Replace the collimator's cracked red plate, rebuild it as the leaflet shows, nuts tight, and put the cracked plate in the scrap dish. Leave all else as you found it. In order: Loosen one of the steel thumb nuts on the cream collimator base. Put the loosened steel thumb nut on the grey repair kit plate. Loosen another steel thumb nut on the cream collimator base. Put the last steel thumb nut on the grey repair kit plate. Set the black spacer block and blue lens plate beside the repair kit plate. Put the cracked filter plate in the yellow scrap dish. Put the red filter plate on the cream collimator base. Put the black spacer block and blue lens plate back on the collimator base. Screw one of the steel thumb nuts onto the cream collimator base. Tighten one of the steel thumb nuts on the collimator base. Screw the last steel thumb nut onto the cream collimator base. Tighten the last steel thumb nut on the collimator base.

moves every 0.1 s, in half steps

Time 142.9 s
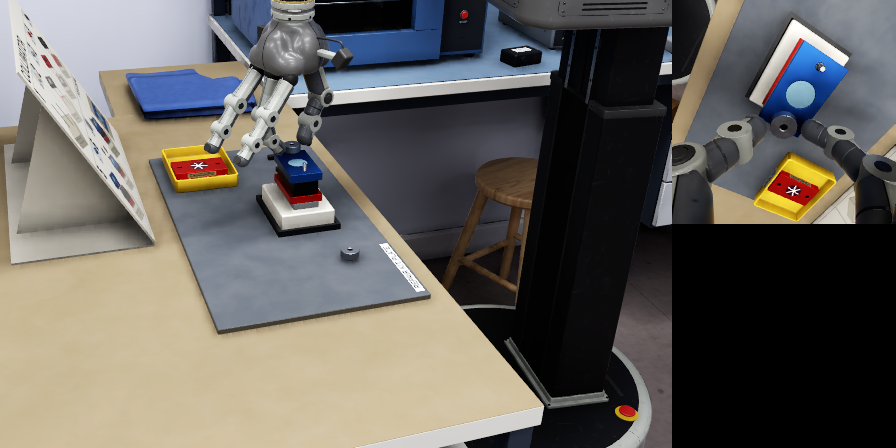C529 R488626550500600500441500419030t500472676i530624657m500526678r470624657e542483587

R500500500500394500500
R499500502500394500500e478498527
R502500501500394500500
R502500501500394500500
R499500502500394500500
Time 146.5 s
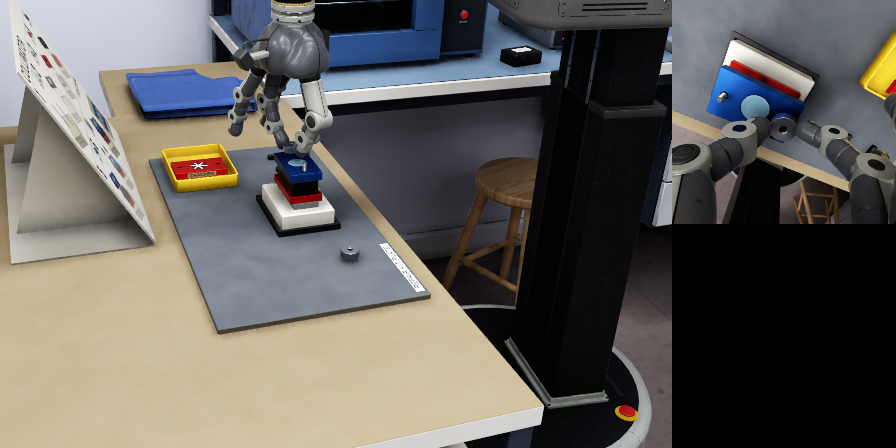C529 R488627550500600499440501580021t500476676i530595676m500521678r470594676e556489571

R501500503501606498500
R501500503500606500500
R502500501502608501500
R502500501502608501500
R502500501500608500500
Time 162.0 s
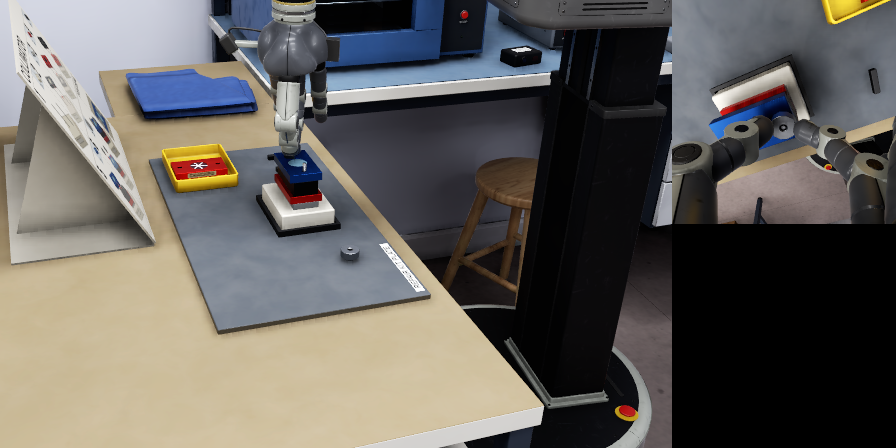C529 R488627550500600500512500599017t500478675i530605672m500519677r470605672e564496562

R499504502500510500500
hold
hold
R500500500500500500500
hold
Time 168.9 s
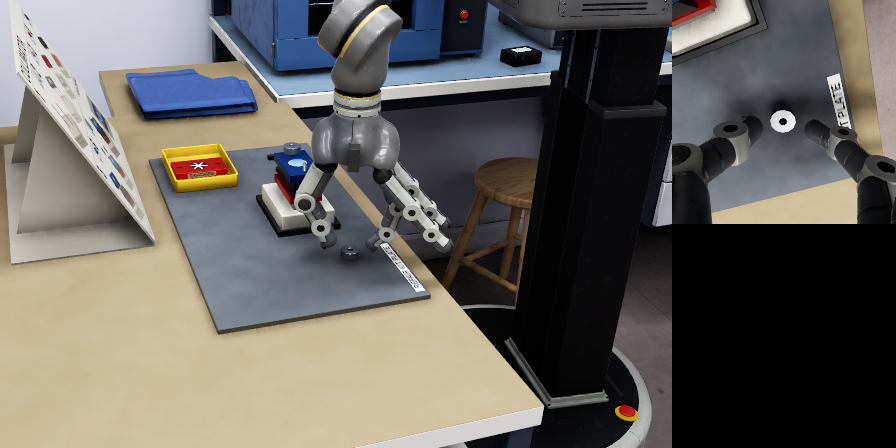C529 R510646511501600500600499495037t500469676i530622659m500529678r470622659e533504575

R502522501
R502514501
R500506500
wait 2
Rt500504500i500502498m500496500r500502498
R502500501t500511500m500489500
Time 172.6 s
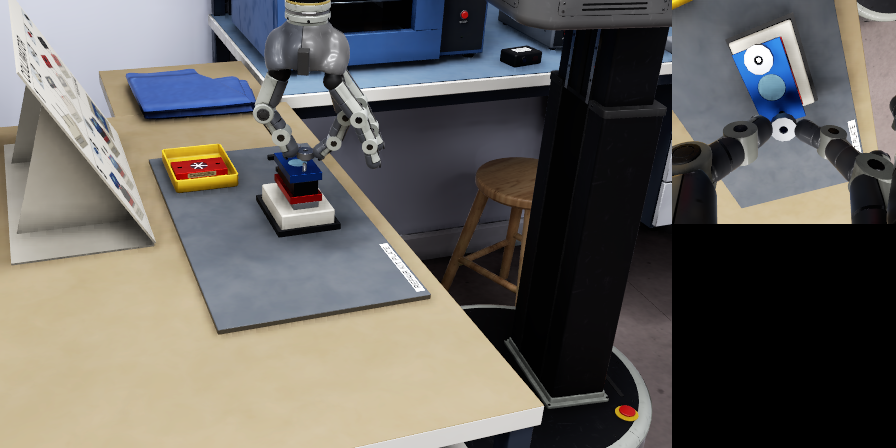C529 R493623535501600500600499495019t500477676i530600675m500520677r470595676e531486597

hold
hold
R500502500
R499506502
R499510502
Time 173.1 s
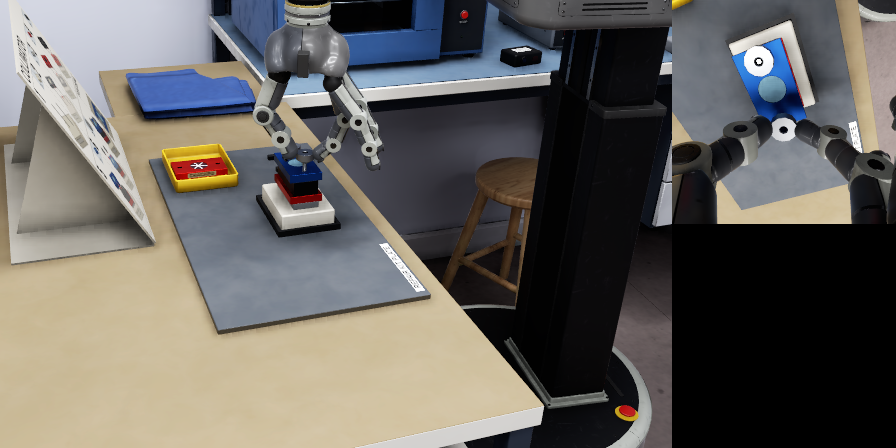C529 R493624536500600500600500495019t500477676i530600675m500520677r470595676e531486596

R500510500
R500510500
R500510500
R500508500
hold
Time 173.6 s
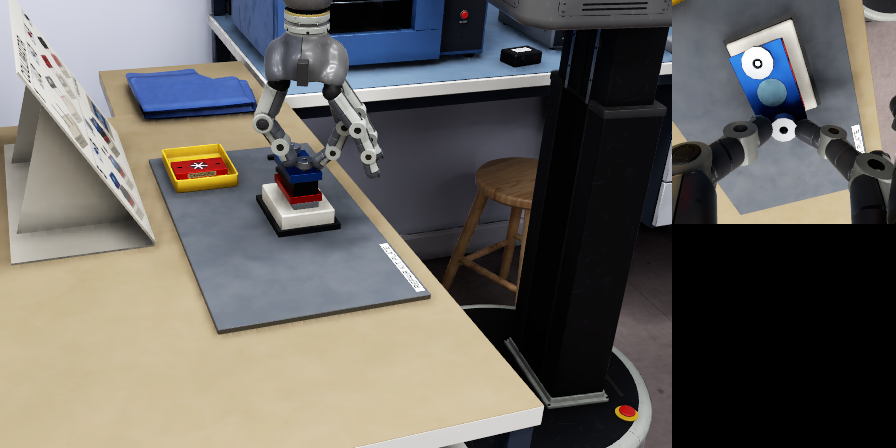C529 R493627536500600500600500495019t500477676i530600675m500520677r470595676e530488595

hold
R502502501500548500500
R502502501500594500500
R500500500500606500500
R500500500500608500500e531494469
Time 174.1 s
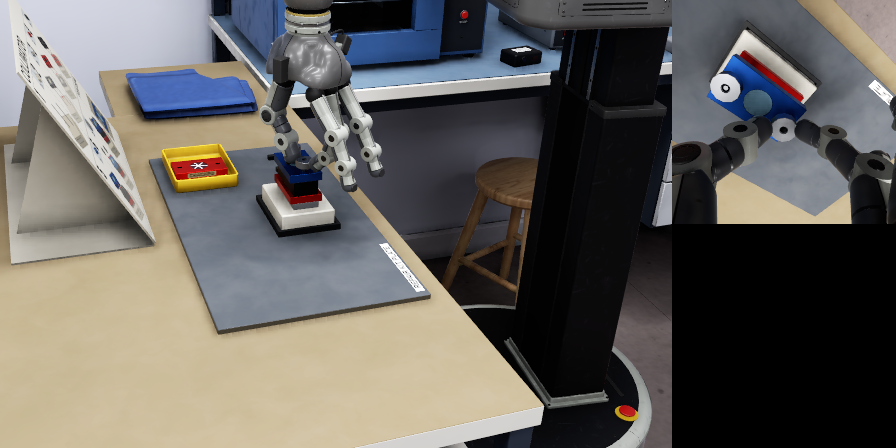C529 R493627536500600499575499434019t500477676i530600675m500520677r470595676e534487592

R500502500501608498500
R500502500501608498500
R499500502500606500500
R499500502500606500500
R500502500500608500500
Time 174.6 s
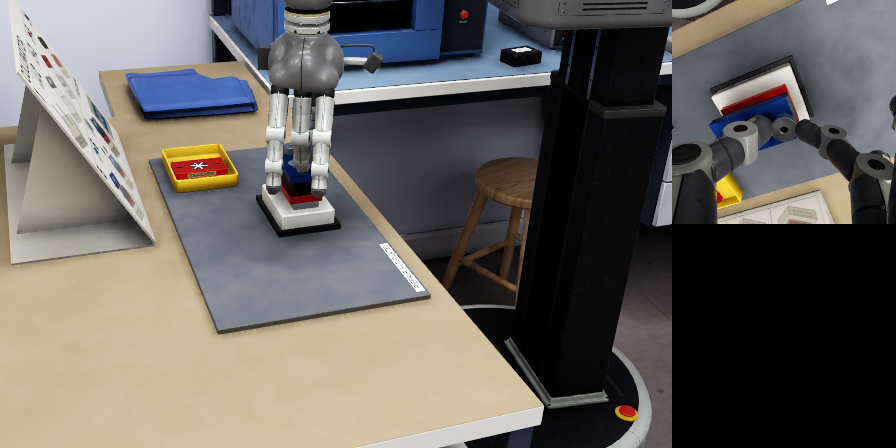C529 R493627536500600499481499402019t500477676i530600675m500520677r470595676e542486584

R500502500500608500500e536504464
R499500502501606498500
R499500502501606498500
R499502502502608501500
R501500503502608501500
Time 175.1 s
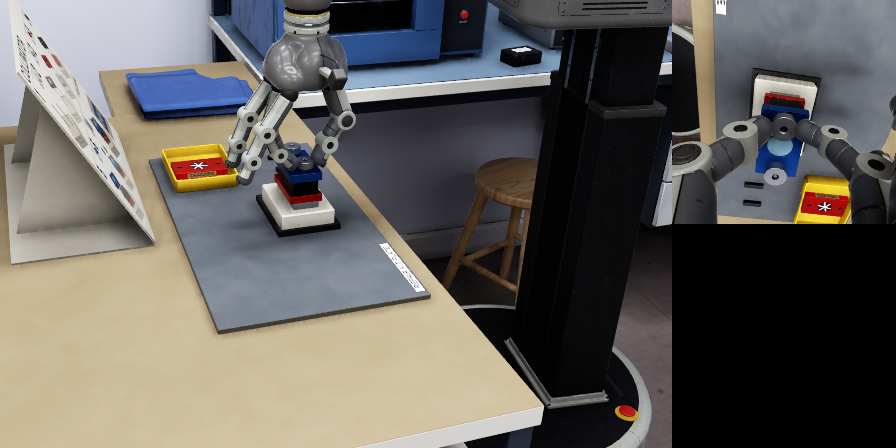C529 R493627536500600500405500467019t500477676i530600675m500520677r470595676e551488575

R502500501500608500500
R501502503500608500500
R501500503500606500500e537518465
R502500501500606500500
R501502503500608500500
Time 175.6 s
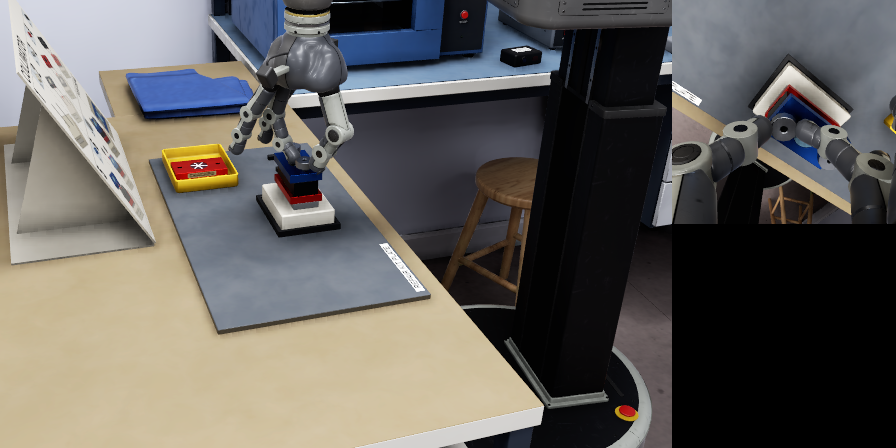C529 R493627536500600499424501566019t500477676i530600675m500520677r470595676e560492566

R501502503500608500500
R501500503501606498500
R502500501501606498500
R500502500502608501500
R502502501502608501500
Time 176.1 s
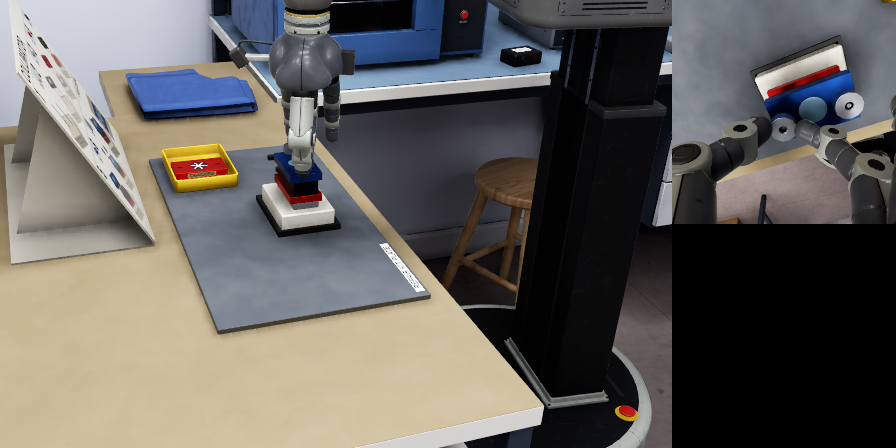C529 R493627536500600500519500598019t500477676i530600675m500520677r470595676e570499557

R502500501500606500500e538542468
R499502502500606500500
R502502501500608500500
R502500501501600498500
R499500502501560498500
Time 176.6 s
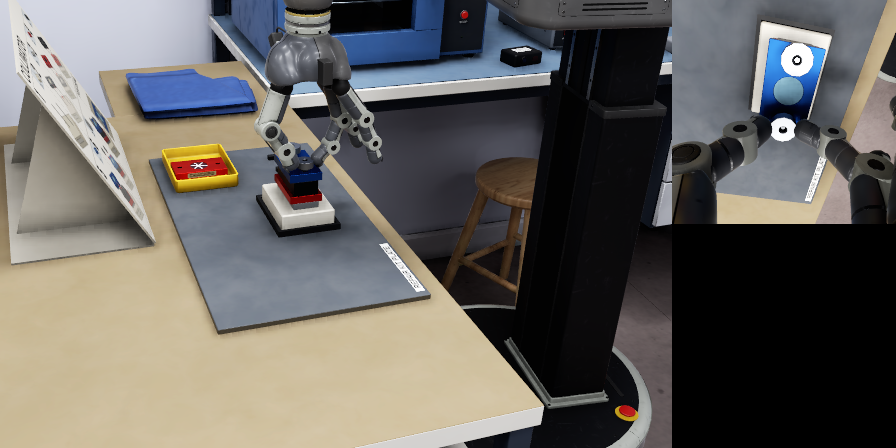C529 R493627536501600499592500540019t500477676i530600675m500520677r470595676e579511549

R500502500500520500500t500506498m500493498
R500500500t500502499m500497499
R499498502500492500500t500499500m500501500
R501498503500452500500t500498500m500502500
R501498503500412500500t500496500m500503500
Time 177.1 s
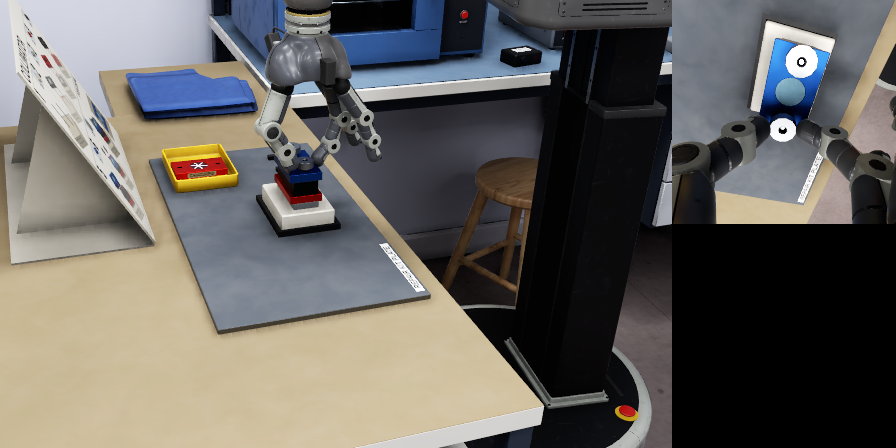C529 R493627536500600499581500559023t500475676i530600675m500521677r470595676e578510550

R500496500500394500500m500503500
R500496500500392500500
R500498500500392500500t500499500
R500498500499392502500i500512493m500501500r500514493
R500498500499392502500i500515491m500502500r500520489
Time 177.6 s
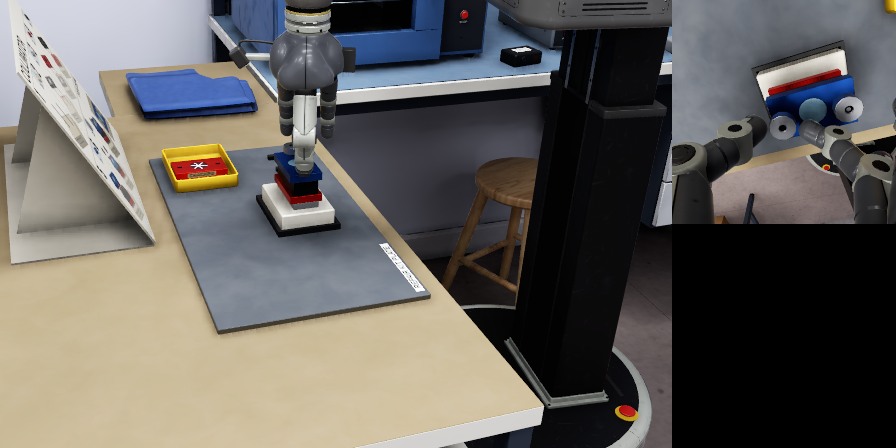C529 R493626536500600500490500599028t500472676i530605672m500524678r470602673e569498558

R499500502500394500500i500514491r500522486e469474527
R497500501500394500500i500509493r500515489
R498500499500392500500i500506495r500511491
R500498500500392500500i500506495
R500498500498392499500
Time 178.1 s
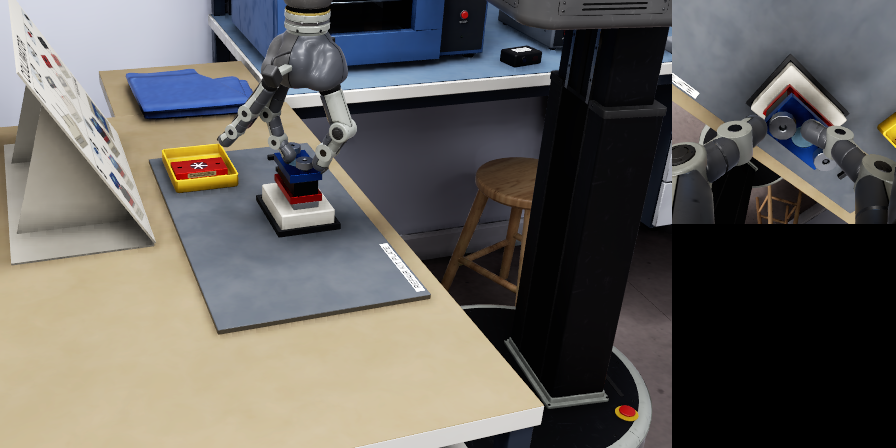C529 R493626536500600500409500541030t500472676i530615665m500526678r470623658e560491567

R500500500500394500500i500506495r500502498
R500500500500394500500
R501498498500394500500i500505496r500501499
R500498500500392500500i500505496e471492528
R501500503500392500500i500505496
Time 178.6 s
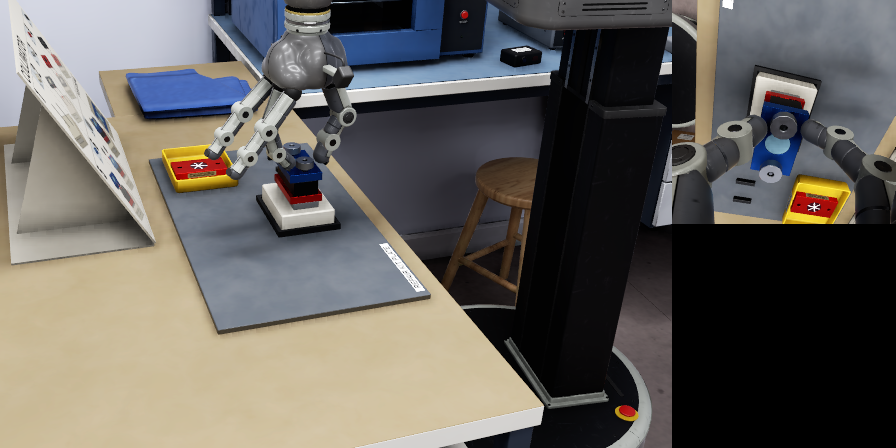C529 R493626536500600500419500441030t500472676i530620662m500526678r470624657e550487576

R500500500500394500500i500505496
R500500500500394500500i500504496
R500500500500394500500
R502500501500394500500i500504496
R502500501500394500500
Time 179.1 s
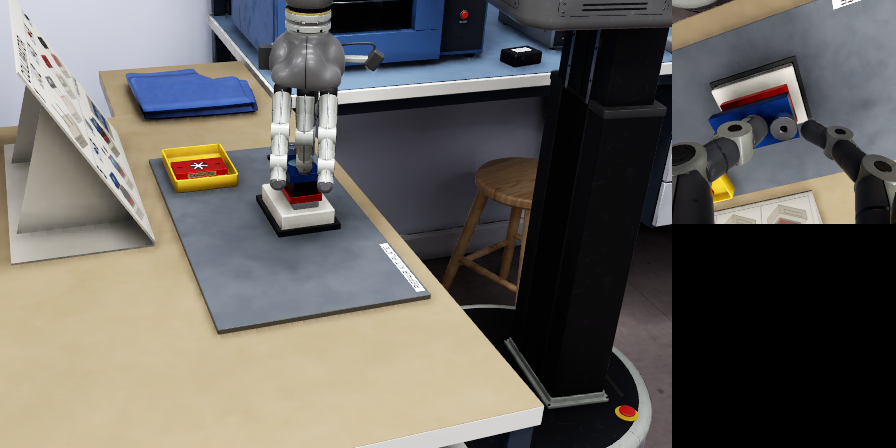C529 R493626536500600500509500400030t500472676i530621661m500526678r470625657e542486584

R499500502500394500500e472500524
R499500502500394500500
R500500500500392500500
R502500501500392500500i500505496
R500500500500394500500
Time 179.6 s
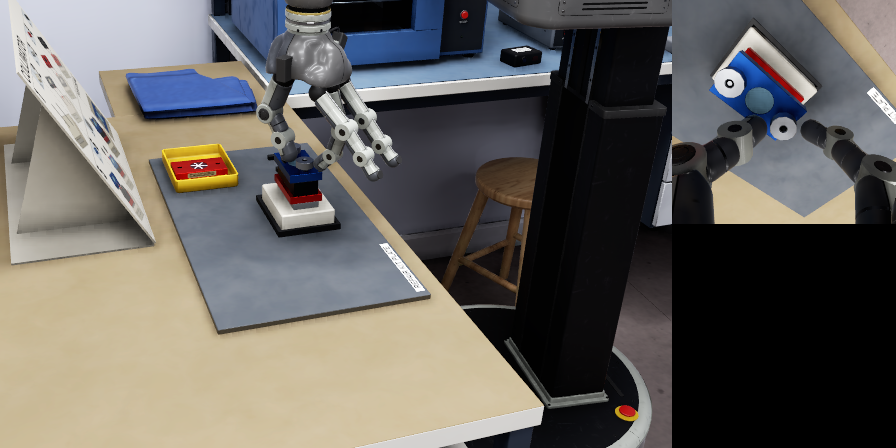C529 R493626536500600500591500458030t500472676i530623658m500526678r470625657e534487592

R500502500500402500500t500504500i500503497m500497500
R500504500500440500500t500505500m500496500
R500502500500480500500t500505500
Rt500505500m500496500
R502500501t500499500m500496501
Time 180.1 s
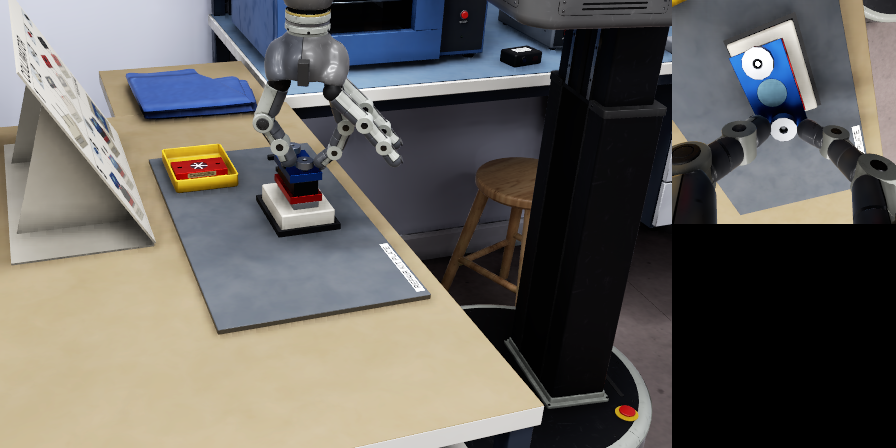C529 R493627536500600500600500495023t500476676i530625656m500522678r470625657e530488595

Rt500501499m500501500
Rt500504499i500498502m500496499r500499501
R500500500500508500500t500508498i500493506m500492497r500495505
R500500500500546500500t500510497m500489496r500493506
R501500498500588500500i500492506r500493506e527494473
R501500498500606500500i500492506m500489496r500492506
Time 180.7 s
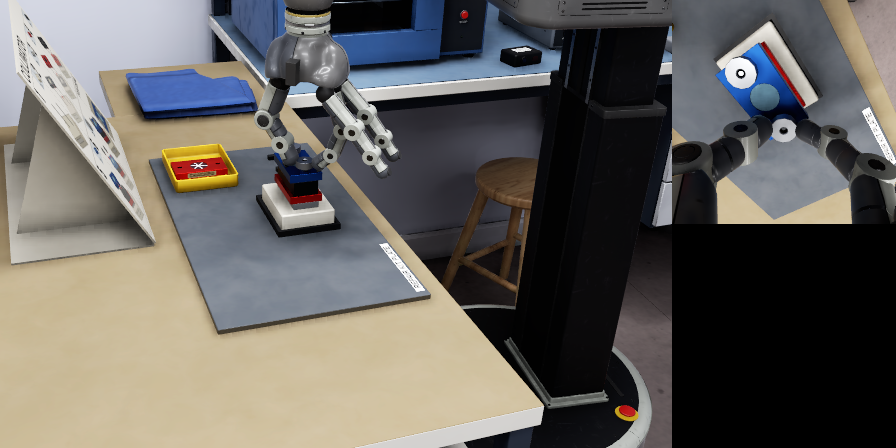C529 R493627536500600500592500460020t500477676i530618662m500520678r470619662e533487593

R501500498500608500500i500492506r500492506
R500500500500608500500i500492505r500492506
R500500500500608500500i500492505r500492505
R500500500500608500500i500492505r500492505
R498500499500606500500i500492505r500492505e532502467
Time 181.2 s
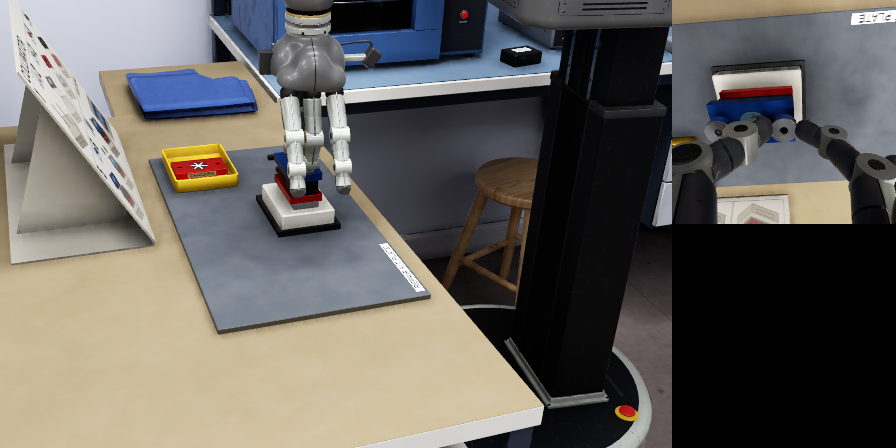C529 R493627536500600500511500401019t500477676i530607670m500520677r470607670e540486585

R498500499500606500500i500492505r500492504
R500500500500608500500i500492504r500494503
R499500502500608500500
R499500502500608500500r500496502
R499500502500606500500i500497501r500496502
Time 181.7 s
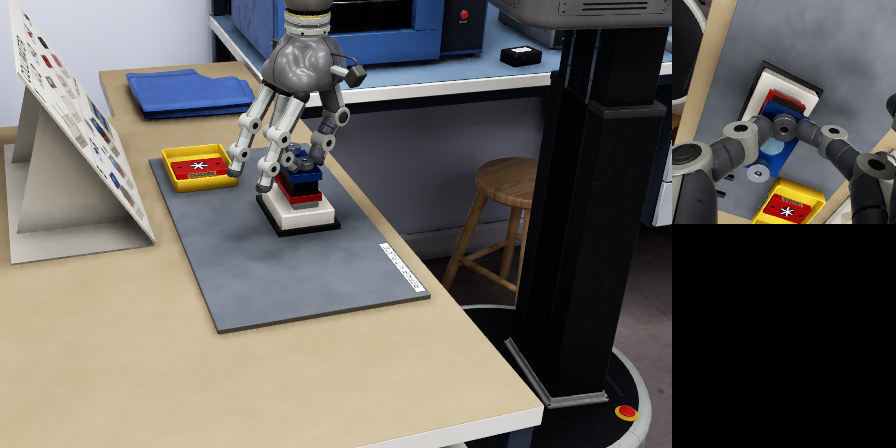C529 R493627535500600500420500440019t500478676i530597676m500520677r470599674e549487576

R499500502500606500500e534512468
R499500502500606500500
R499500502500608500500
R499500502500608500500
R501500503500606500500
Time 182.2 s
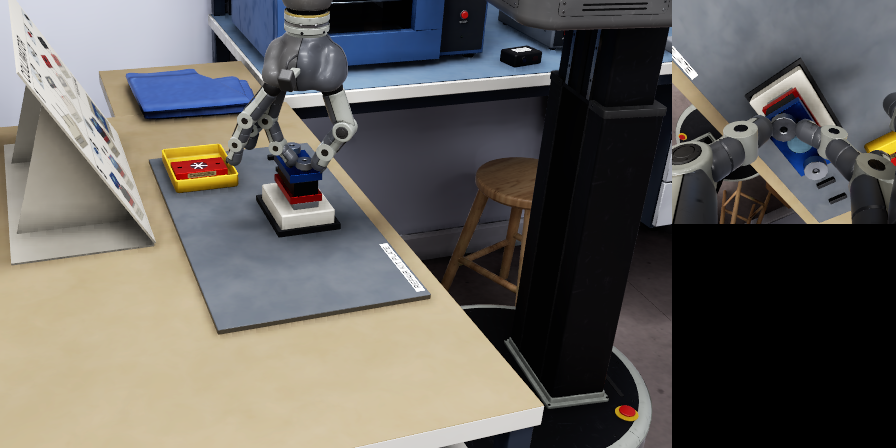C529 R493627536500600499408500539019t500477676i530594676m500520677r470596676e558491568

R501500503500608500500e537522465
R501500503500608500500
R501500503501608498500
R501500503501606498500
R501500503502606501500
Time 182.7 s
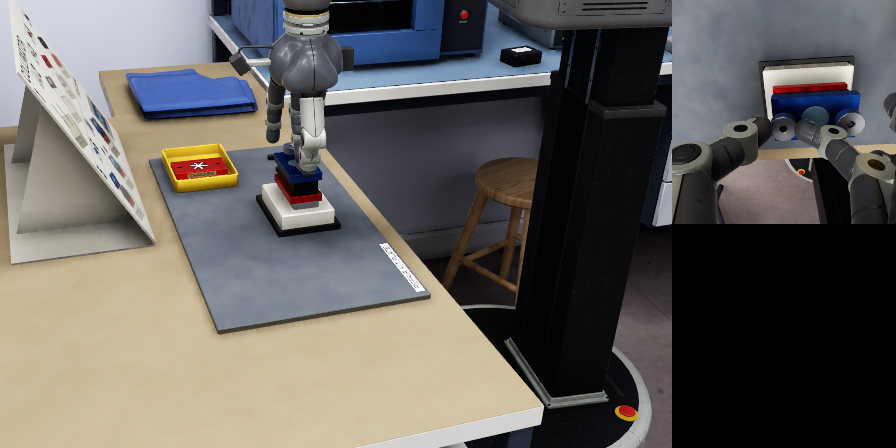C529 R493627536501600499488501599019t500477676i530594676m500520677r470596676e568498559

R501500503502606501500
R501500503500608500500e538542468
R501500503500608500500
R502500501501608498500
R502500501501600498500
